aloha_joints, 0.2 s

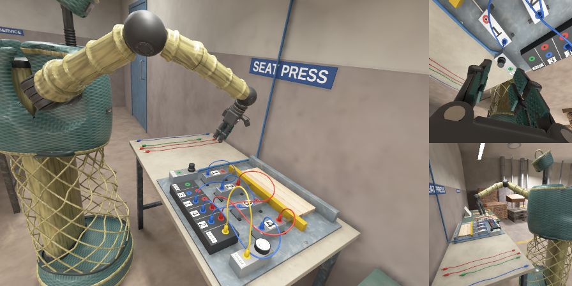R joints 122 23 43 83 -31 -78 58, 776 -98 296, -37 17 -91, -43 -90 0, 42. Torso joints 718. Base. Camera 688 -1067 649, 6 92 -38, 99 -1 12
[2.131, 0.396, 0.759, 1.447, -0.543, -1.355, 1.019, 0.38, 0.718, 0.000, 0.000, 0.000]

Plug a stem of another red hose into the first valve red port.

[2.091, 0.370, 0.802, 1.482, -0.508, -1.397, 0.969, 0.38, 0.717, 0.000, 0.000, 0.000]
